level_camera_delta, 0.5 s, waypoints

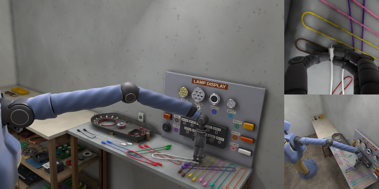R 386 826 1431, -4 99 -10, -28 -10 -95, 7, tips 0 -16 159, 15 14 160, -15 13 160. Base. Camera 832, 1 28 96, 100 -4 0

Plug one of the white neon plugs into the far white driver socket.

R501495500500500500497t500501499i500498499m500500499 B500500500
